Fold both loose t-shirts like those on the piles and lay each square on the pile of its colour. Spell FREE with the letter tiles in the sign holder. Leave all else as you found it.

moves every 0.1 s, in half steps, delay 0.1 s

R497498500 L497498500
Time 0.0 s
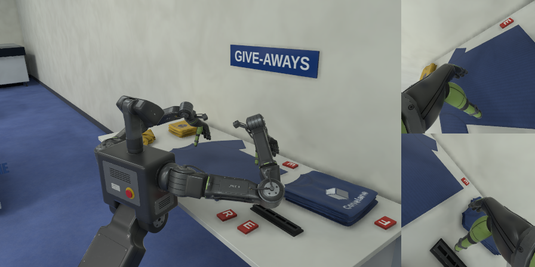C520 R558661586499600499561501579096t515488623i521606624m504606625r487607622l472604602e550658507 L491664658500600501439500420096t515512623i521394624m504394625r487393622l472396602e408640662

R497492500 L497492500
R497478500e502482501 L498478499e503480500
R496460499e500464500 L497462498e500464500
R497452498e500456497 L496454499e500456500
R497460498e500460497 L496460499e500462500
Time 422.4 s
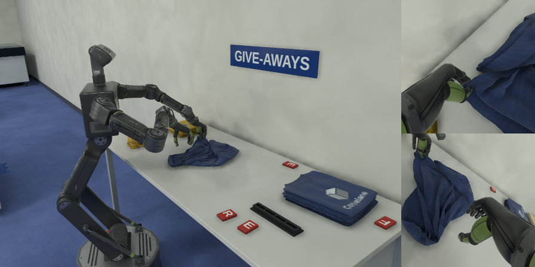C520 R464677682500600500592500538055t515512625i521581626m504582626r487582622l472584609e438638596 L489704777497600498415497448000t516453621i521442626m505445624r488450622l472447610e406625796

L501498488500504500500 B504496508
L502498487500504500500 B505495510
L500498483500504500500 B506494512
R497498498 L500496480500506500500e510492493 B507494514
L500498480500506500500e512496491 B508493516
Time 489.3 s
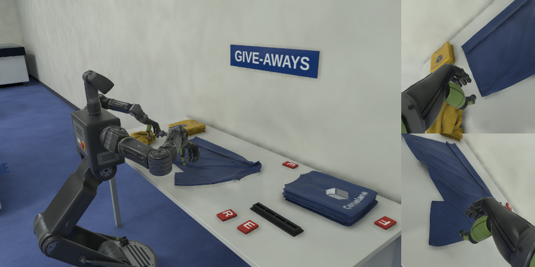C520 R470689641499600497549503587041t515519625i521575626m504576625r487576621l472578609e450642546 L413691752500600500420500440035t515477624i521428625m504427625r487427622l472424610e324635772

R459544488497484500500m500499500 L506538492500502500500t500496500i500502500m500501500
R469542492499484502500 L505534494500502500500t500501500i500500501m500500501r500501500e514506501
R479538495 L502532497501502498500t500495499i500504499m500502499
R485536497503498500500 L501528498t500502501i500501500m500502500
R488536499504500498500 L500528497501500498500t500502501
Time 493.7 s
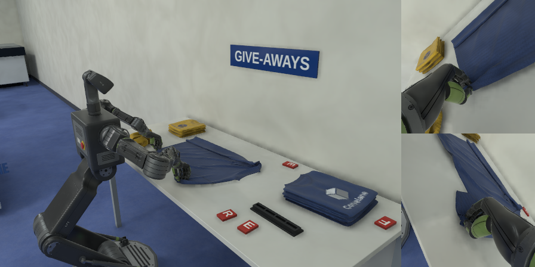C520 R459713639500600500539500592000t517546619i520560624m505560623r487560622l472562609e446645543 L416711751503600502419503441000t517454619i520439624m504439623r488439622l472437610e330643772

R502502504t500506498r500496500l500496500 L503500502
Rt501509497i500488496m500495499r500497500 Lt501483492i499515495m500507498r500502500
R502502504t501510496i499488496m500495499l500498500 Lt502480490i499517494m501507497r500502500l500502500
Rt501515494i499485495m500494499r500498500 L502502501t503476487i500519492m501509497
R499502504t502522488i499481492m500492497l500499500 L503502502t503473485i500522491m501510496r500502500
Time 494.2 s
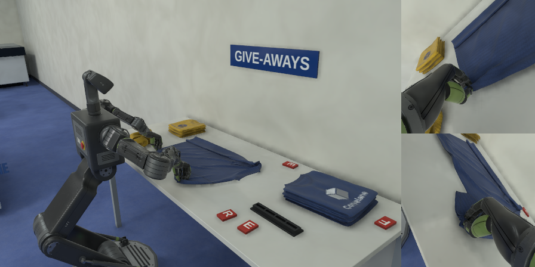C520 R459712640500600500539500592000t517545620i521558625m504557624r487555622l472557609e447645543 L416711751503600502419503441000t517454620i520440625m504441624r488444622l472442610e330643772

R502502504t504527485i499478490m500490496r500498500l500498500 Lt503471483i499523490m500511496l500501500
R502504504t504530482i498475489m500489495r500498500l500498500 L502502501t503470481i496525489m500508496r500502500l500502500
Rt504530481i498474488m501489495l500498500 L502502501t503470480m500507496r500502500l500503500
R502504501t505531481m501489495r500498500l500498500 Lt505470480i499527488m501507497
Rt505532480i499473487m501488494l500498500
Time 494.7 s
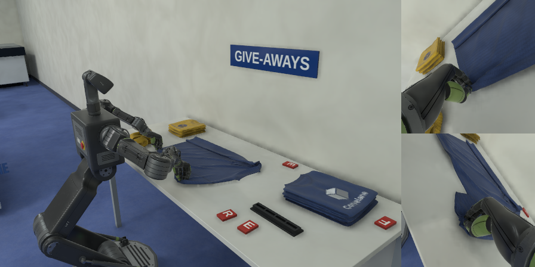C520 R460712641501600500539499592000t516546620i521559626m504555624r487552622l472554609e447646544 L417711751503600502419504441000t516452620i520439625m503447622r487446622l472445610e331643772

R499504502r500498500 Li499528488r500501500
Ri498472487l500499500 Lt504469480m501508496
Rm502489495 Lr500501500
Rl500499500 Li498529487r500501500l500501500
Rt505532479r500499500 Lm500508496
R499502502i498471486m501489494 L499502502t505468479m500509496r500501500
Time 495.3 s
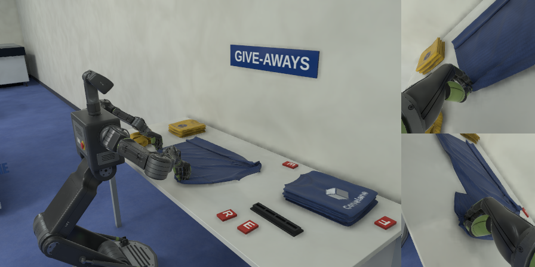C520 R460712641501600500539499592000t517546620i522559626m503554625r487550622l472552609e448646544 L417711752503600502419504441000t517452620i522439626m504447623r488448622l472446610e331643772

R502494504 L502496501l500501500
R505482506t505533479 L503490502r500501500
R510468510l500499500 L503484502i496530486
R512460511i498470486m503489495r500499500 L503478502
R513460509 L503476502
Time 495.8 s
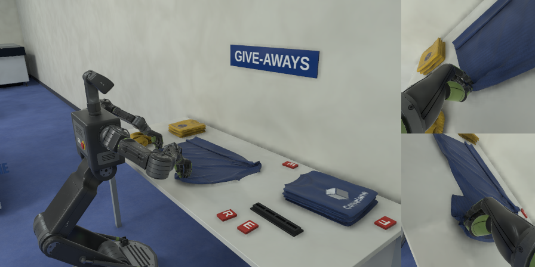C520 R461708643500600500539500592000t516547621i521559626m502553624r487549622l472551609e448646545 L417709752503600502419503441000t517451620i523438626m504449623r488449622l472447610e331643773

R515462511 L505478504e504484501
R518466513503502500500t504533478m500488493 L505482504
R522468514503504500500l500499500 L506484505501500498500
R525468516503504500500 L508484506
R526468519501504498500 L508484506
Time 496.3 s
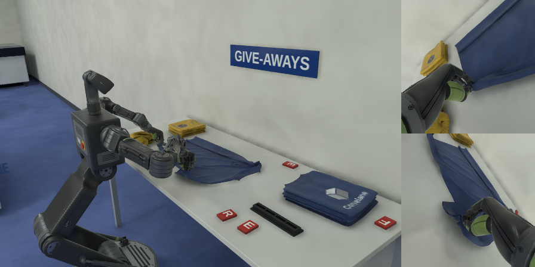C520 R467699646500600501540499591000t519547621i523559627m507553625r487548622l472550609e450646547 L419704753503600502419504441000t518451620i524438626m504449623r488449622l472447610e331640773

R527470520502506497500e517498517 L508486506
R527472520504506498500 L508486506501500498500
R527474517503504500500 L508488506
R524478515503504500500 L506490505
R519482514504506498500 L505490504
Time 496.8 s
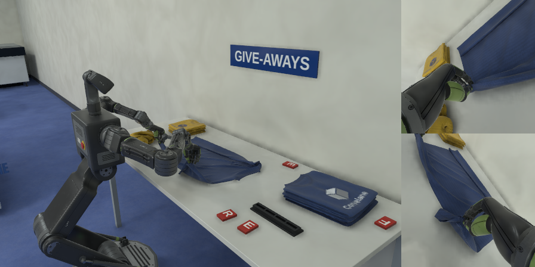C520 R475692651501600503544497590000t519547621i523559627m508553625r487548622l472550609e455646552 L422701755504600503419505441000t518451620i524438626m504449623r488449622l472447610e332638773

R515484511 L503492502501500498500
R506490505501502498500
hold
hold
hold
R498498499
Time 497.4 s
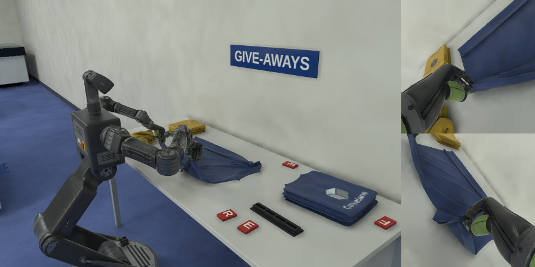C520 R477690653502600505547495588000t519547621i523559627m508553625r487548622l472550609e456646554 L423700756504600503419505441000t518451620i524438626m504449623r488449622l472447610e333638773

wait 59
R506492505501502498500 L500496503501500498500
R516486512504506498500 L505494506
R524480518505506496500 L508492506502500497500
R527478520505506496500 L511490505
R532476521505506496500 L511490508502500497500
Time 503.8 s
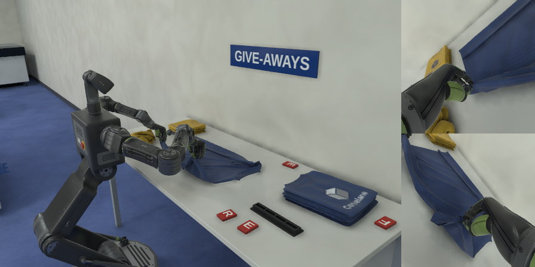C520 R482687656504600507550492586000t519547621i523559627m508554625r487548622l472550609e458647556 L424699757506600504419507441000t518451620i524438626m504449623r488449622l472447610e333638773

R533474522505506496500 L510490510504500495500
R535472523505506496500 L511492508
R537474524505506496500 L513492509502500497500
R538478526505506496500 L513492509502500497500
R538480526505508496500 L512492511502500497500
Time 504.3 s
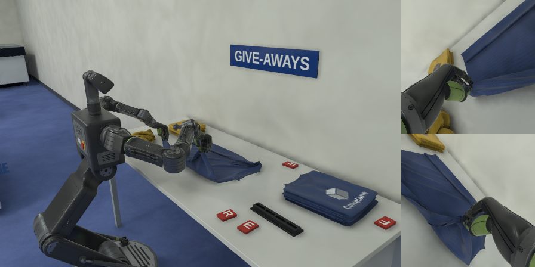C520 R492681663507599511554486583000t519547621i523559627m508554625r487548622l472550609e462648562 L428697760509599507420511441000t518451620i524438626m504449623r488449622l472447610e334638773

R537484524505508496500 L512494511502500497500
R535490523505506496500e512498524 L513496509504500495500
R534496525505506496500 L511498508
R534502525504506495500 L511500508501500496500
R535508523504506495500 L511502508501500496500
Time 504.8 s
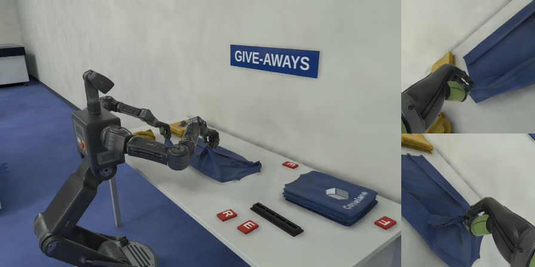C520 R502679670511598515559481579000t519547621i523559627m508554625r487548622l472550609e466648569 L432697762512599509420515442000t518451620i524438626m504449623r488449622l472447610e336638773

R537512524505506496500 L510502510502500497500
R535516526505506496500 L511504508502500497500
R535518526505506496500 L511506508502500497500
R535520523505506496500 L511506508502500497500
R532522524506506495500 L511506508502500497500
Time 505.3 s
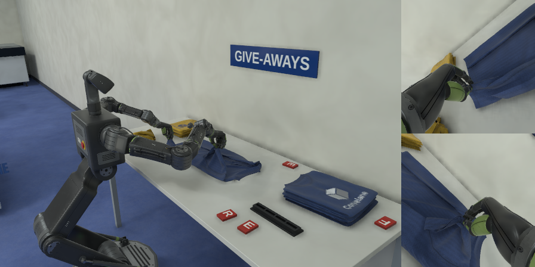C520 R513683678515597518562477575000t519547621i523559627m508554625r487548622l472550609e468651577 L435698765515598510420518442000t518450620i524438626m504449623r488449622l472447610e338640773

R531522523505506494500 L510506507504500495500
R530522520504506495500 L508506509
R527524520505504496500 L508506509502500497500e511502498
R526528519504504498500 L510508507502500497500e507500500
R527532517502504497500e504512528 L510510507502500497500
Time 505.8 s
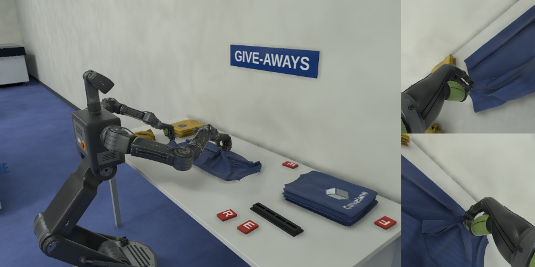C520 R521690684519596521564472571000t519547621i523559627m508554625r487548622l472550609e469656584 L439701768517598513421522443000t518450620i524438626m504449623r488449622l472447610e340641772

R527534520502504497500 L508512506502500497500
R527532520504504495500 L508512506502500497500
R523540517502504497500 L508514506502500497500
R521534515502504497500 L508512506502500497500
R519530514504504495500 L506510505502500497500
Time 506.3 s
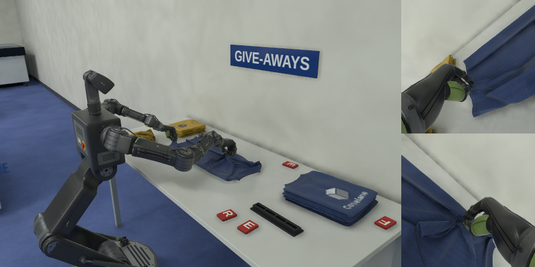C520 R529701689522595522566469568000t519547621i523559627m508554625r487548622l472550609e469660591 L442705770520597515422525443000t518450620i524438626m504449623r488449622l472447610e342643772

R515524511504504495500 L505508504502500497500
R510518507502504497500 L503504502502500497500
R505508504 L500502500
R502502501501502498500
hold
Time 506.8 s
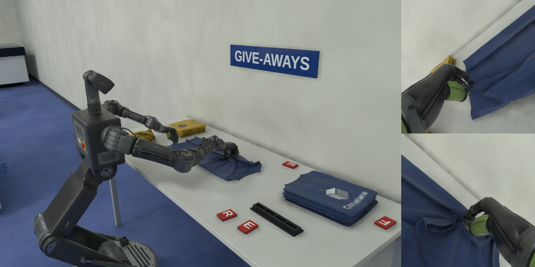C520 R532706692525594523567466566000t519547621i523559627m508554625r487548622l472550609e469664596 L443707771522596516422527443000t518450620i524438626m504449623r488449622l472447610e343645772

hold
hold
hold
R498496499
hold
hold
hold
R498496499
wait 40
R500498500499500502500t502531481i496472487m497488494l500501500 L503498500499500502500t503471481i496529487
R503498502498500503500t500517492i497482492m497494496r500505500l500505500 L506498502498500503500t501486492i496520493m501501499r500497500l500497500
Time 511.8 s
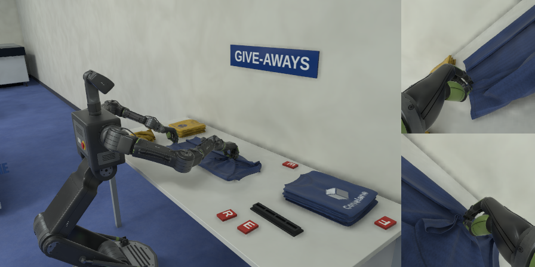C520 R532706692525594524567466565000t519547621i523559627m507554625r487548622l472550609e469664596 L443707771522596516422527443000t518450620i523438626m504449623r488449622l472447610e343645772

R505498504498500503500t498497501i498495497m498502499r500508500l500510501 L506498505498500503500t499506502i498508498m501494502r500493500l501494500
R505498504498500503500t497487503i499501498m500507500r501508500l500511500 L505498506498500503500t499517504i499501499m500489503r500492499l500490500
R506498505498500503500t497482504i499502499m500509501r500509500l500507499 L506498505496500505500t498519504i500500499m500488503r500491500
R506498505496500502500t498483503i499504500m500508501r500508500l500506499 L509498504496500505500t498517503i500498499m500490502l500494500
R508498506495500504500t500492501i500505500m500505500r500507500l500506500 L511498505496500505500t499508501i500495499m500491500r500495500l500495500
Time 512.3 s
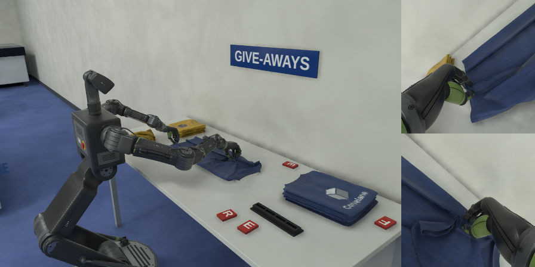C520 R534706693522595521568470566013t515533624i521561625m504561625r488560622l472562609e469663599 L445707772518598513421522443014t515467624i521439626m504438626r488439621l472437610e345644772

R508498506t500496500i500505500m500504500r500506500l500506500 L511498508i500494499m500495499r500495500l500495500
R508496506498500503500m500503500l500505500 L511498508498500503500t501501499i500493499m500498499l500496500
R510498507498500503500t500496500i500505500m500504500r500505500l500505500 L511498508496500505500t501503500i500493500m500498500r500495500l500495500
R513496509496500505500m500503500 L515496511496500505500t500503500
R515494511495500506500t500496500i500505500m500504500r500505500l500504500 L519496511495500506500t500505500i500497501m500496500r500495500l500495500
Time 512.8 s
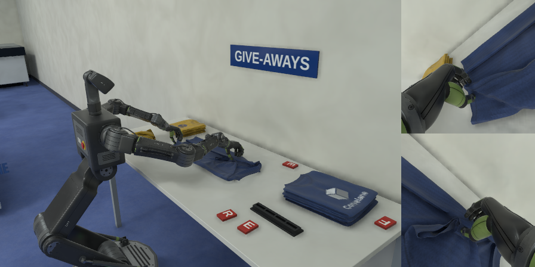C520 R537706695519597518569474567027t515526625i521568625m504568625r487568622l472571609e470661605 L448707775514599510420517442029t515474625i521430624m504431625r487432621l472429610e349643771

R518490513494500505500t500497500m500504500 L524492515495500506500i500499501
R518488513495500504500t500495500i500504500m500505500r500504500l501505500 L525490516496500505500t500505500i500498501m500496500r500495500l500496500
R515484511495500504500i500503500r500503500 L524488515496500505500i500498500
R508482506496502505500t500496500i500503500m500503500r500503500l500504500 L519488511496500505500t500503500i500497500m500497500r500497500l500497500
R499472502496506505500r500502500l500502500 L516482509496508505500t500502500e519484494
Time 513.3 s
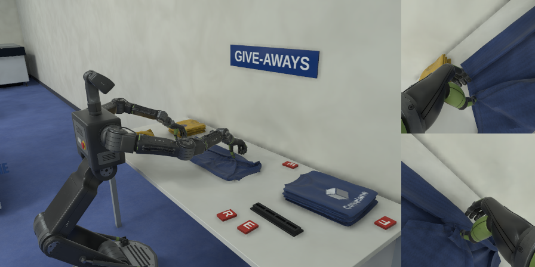C520 R541704698513598513571481568039t514520625i521574625m504574626r487574622l473577609e470657615 L455706779508599506420510442039t515480625i521426625m504426625r487425621l472424610e356641769

R490464500496508505500t501498500i500503500m500502500r500503500l500502500e500488510 L511474505498516503500t500503500i500498500m500497500r500498500l500497500e512480497
R480450497496510505500i500502500m500502500r500502500e508470496 L512464501500520503500m500498500r500498500
R470444497496512505500t500497500i500502500m500503500r500502500l500502500 L508462499500520503500t500503500i500498500m500498500r500497500l500497499
R465436497495512504500t500498500 L510456497499520502500r500498500
R458438499496512505500t500497500i500502500m500502500r500502500l500502500 L510454497499518502500t500502500i500497500m500498500r500498500l500498500
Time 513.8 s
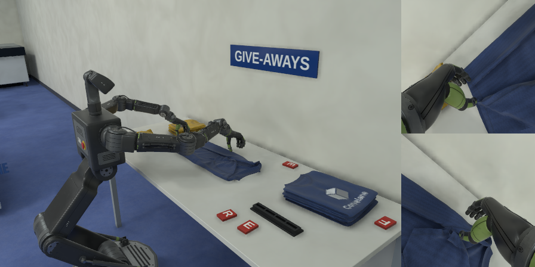C520 R537692698510599509577487562046t515516625i521577625m504578626r487578622l473580609e471651615 L458698780505600503411506454046t515484625i521423625m504423625r487422621l472420609e358637768

R457446498496512505500i500502500r500502500l500502500 L511456495499518502500i500498500
R456456500496512505500m500501500 L510460493498520503500t500501500m500498500r500499500
R450468500496514505500 L511466488499522502500m500499500r500499500
R440476503498520506500i500501500r500501500l500501500 L513468485500524500500t500501500i500499500r500499500l501499500
R428480504499522504500 L517470480502524501500
